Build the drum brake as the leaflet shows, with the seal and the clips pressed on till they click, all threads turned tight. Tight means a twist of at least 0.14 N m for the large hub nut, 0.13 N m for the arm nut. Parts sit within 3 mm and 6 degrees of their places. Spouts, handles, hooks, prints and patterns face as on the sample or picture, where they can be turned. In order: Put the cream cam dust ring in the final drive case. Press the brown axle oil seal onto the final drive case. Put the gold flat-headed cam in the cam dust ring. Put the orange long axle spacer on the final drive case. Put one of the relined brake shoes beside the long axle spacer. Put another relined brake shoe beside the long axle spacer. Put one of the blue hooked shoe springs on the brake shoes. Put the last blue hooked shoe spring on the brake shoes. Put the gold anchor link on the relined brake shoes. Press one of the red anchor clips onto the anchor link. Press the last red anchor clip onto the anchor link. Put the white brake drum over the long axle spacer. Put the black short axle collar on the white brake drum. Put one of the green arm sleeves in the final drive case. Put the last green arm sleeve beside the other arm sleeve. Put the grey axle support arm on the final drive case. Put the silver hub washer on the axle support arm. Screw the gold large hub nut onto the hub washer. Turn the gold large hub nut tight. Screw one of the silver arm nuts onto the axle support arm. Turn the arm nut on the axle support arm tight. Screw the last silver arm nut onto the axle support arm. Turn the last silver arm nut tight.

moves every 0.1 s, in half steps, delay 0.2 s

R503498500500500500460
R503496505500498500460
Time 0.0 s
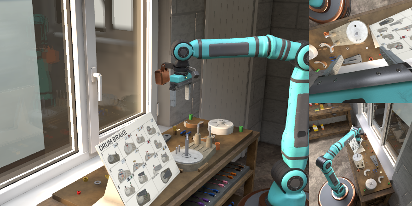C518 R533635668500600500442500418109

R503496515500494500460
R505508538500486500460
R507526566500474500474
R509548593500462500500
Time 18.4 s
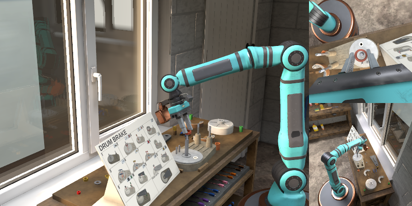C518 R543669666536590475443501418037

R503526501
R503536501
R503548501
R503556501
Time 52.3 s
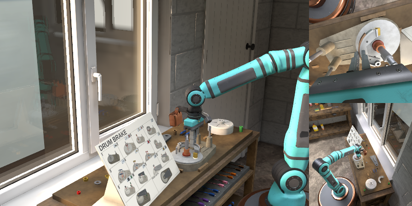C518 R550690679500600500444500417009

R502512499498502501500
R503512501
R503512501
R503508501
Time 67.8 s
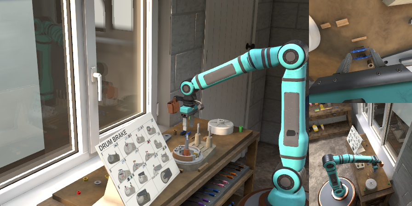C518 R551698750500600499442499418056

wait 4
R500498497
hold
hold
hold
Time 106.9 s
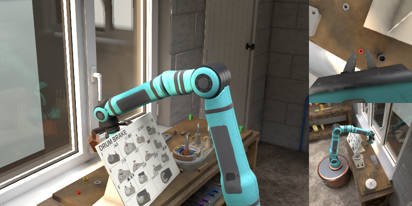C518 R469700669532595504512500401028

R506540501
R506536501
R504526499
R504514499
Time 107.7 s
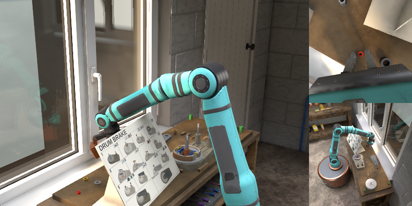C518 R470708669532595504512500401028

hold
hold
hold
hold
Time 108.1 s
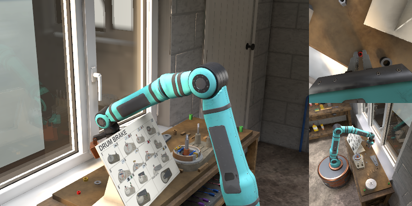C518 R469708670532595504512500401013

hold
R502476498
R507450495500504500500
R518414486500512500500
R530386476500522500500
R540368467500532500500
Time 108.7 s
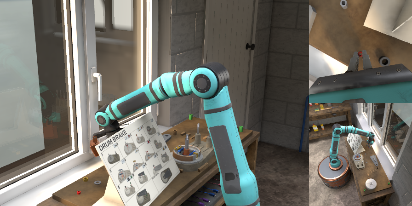C518 R470702669532595504510500401013

R545358464500536500500
R550356464500538500500
R550356466500540500500
R550354469500540500500
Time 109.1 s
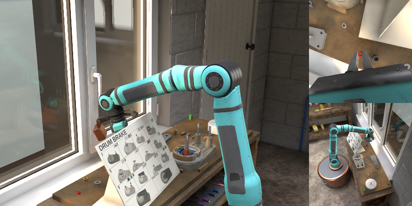C518 R477681664532595498492501400013

R551354470498540500500
R550354473498540498500
R550354474498540498500
R552358477499542498500
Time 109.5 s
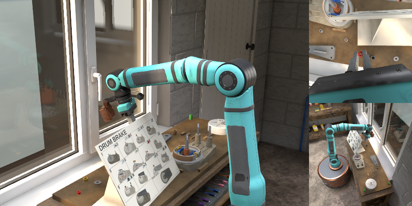C518 R484658659530595491471500404013

R556368478499546498500
R570402482500558500500
R583444484500572500500
R594496493500582500500
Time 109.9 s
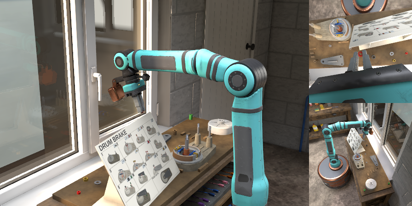C518 R493637656527595483447500415013

R596540501500584500500
R592578513499582499500
R587602521498578499500
R578616530501572498500
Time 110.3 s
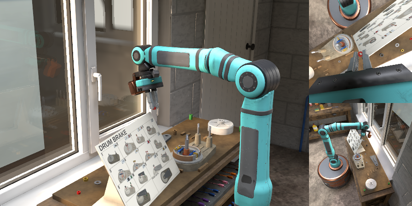C518 R507641656517595472416500446013

R572624535503566499500
R567626542503562499500
R564628544502560501500
R562626549502558500500
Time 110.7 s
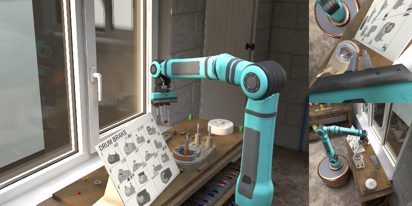C518 R520662662504594467401500486013

R558622551502554500500
R545606542502542500500
R531586529502528500500
R516556514502516500500
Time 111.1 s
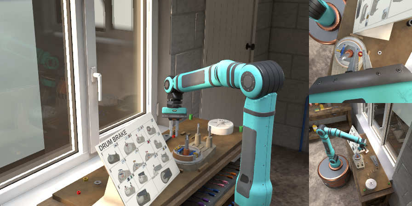C518 R528680669496594467401500512013

hold
hold
hold
hold
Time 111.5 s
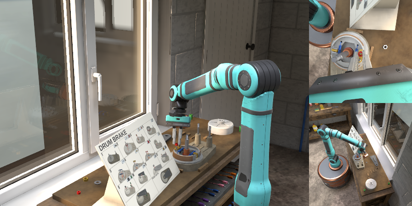C518 R530687671493595468402500519013

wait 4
R500498498
hold
hold
R499500496
R499502496
R501508496
R501514496
R501518496
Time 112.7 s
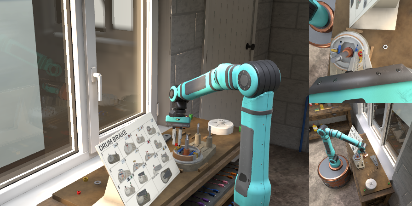C518 R530687671493595468402500519013

R501520496
R500520498
R500520498
R500520498500500498500
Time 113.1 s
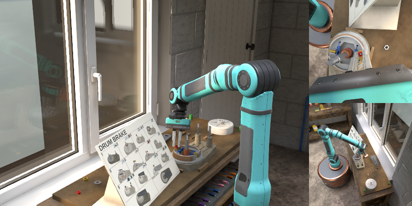C518 R530690671493595468402500519013

R500522498
R500522498
hold
hold
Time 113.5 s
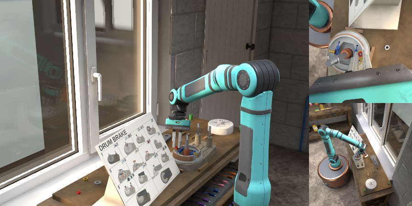C518 R530691671494594468402500519013

R500514498
R500508498
R500502498
R500496498
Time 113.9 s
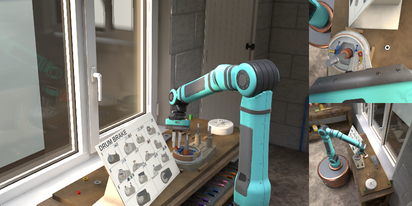C518 R530691671494594467402501519013

hold
hold
hold
R500496498500500502510
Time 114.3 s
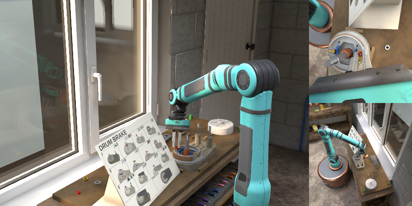C518 R530691671494595468402501519013

R500496498500500502509
R502496498
hold
R502492498
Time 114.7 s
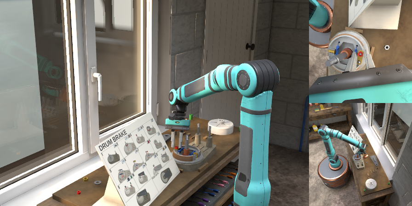C518 R530690671494595468402500519022

R499472496
R493446493500498500500
R479414483502494500500
R465390472502490500505
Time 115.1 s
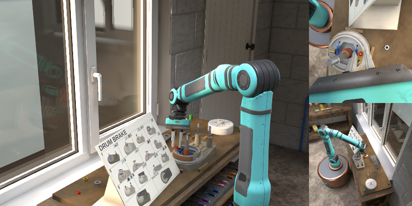C518 R530687671494595468402500519022

R451372462502488500500
R445366456502486500500
R442364455502486500500
R440364455502486500500
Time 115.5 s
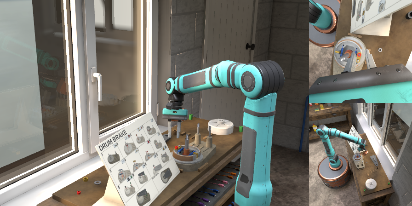C518 R524672667496595469401500514027

R437366452500486500500
R432372449500484500500
R423386442500482500500
R412406435502480500500
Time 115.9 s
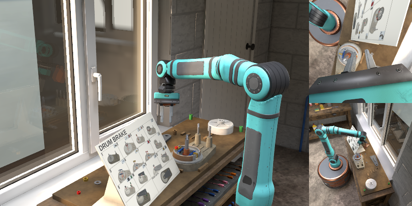C518 R514651660498595470400500506027

R397438425502476502500
R388466418504474502500
R380488412504472502500
R377500411504470502500
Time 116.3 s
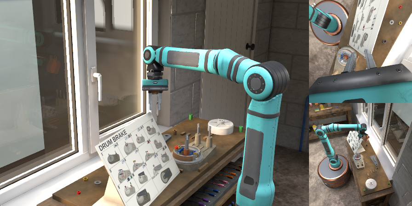C518 R500637650502596472400501495027

R380518412502472502500
R386540418502474502500
R395568425502476502500
R406590431501478502500
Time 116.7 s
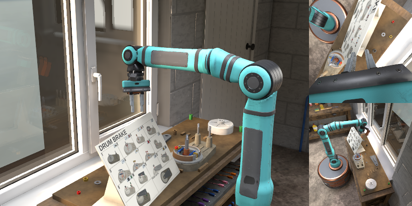C518 R479638635506597475403501477027

R410606435503478503500
R413612437503480503500
R414614438504480501500
R415612437502480501500
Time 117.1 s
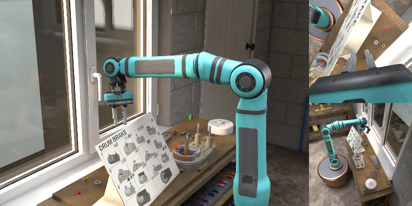C518 R466651626508597477406500467027

R415612439501480503500
R416612438503480503500
R414610439503480504500
R415610438503480504500
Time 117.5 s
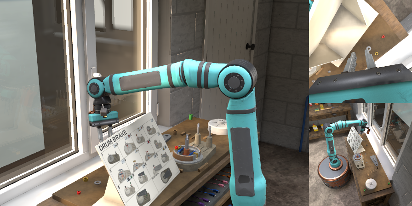C518 R452669616511597479410501457027

R415610439503480504500
R416608441502480504500
R425598446502482504500
R436582455501486503500
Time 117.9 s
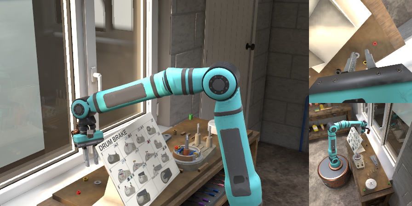C518 R438687606512598482415500447027

R459554468
hold
R492508494500498500500
hold
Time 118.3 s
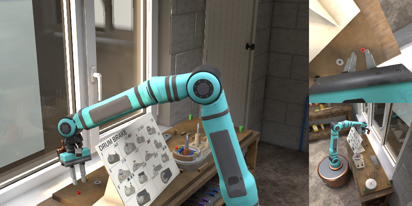C518 R428699600512598484420500441027

hold
R503498500
hold
hold
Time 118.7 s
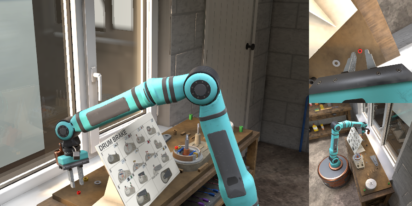C518 R428700599513598484420500440027

R504496501
R506496502
hold
hold
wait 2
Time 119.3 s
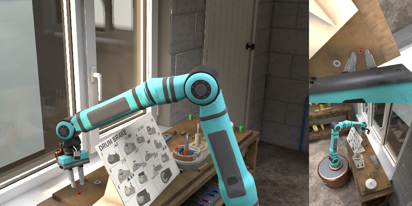C518 R428700599512598484420500440027

R502506501
R504516501
R504532501
R504540501
R504538501
R502526501
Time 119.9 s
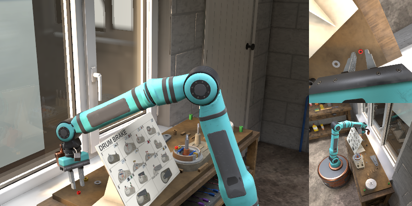C518 R429703599513598484420501440027

R503514500
hold
hold
R502498501
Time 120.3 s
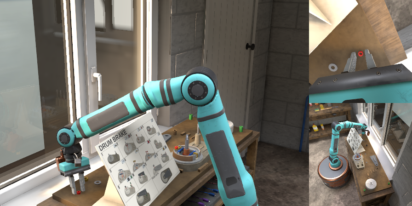C518 R429708599513598484420500440027

R502498501500500503473
hold
hold
R503496500500500500500
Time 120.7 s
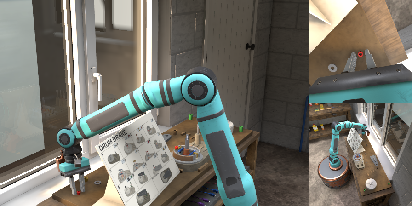C518 R428708599512598484420500440014

hold
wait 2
R503482502
R506464505500502500500
R522434514500506500500
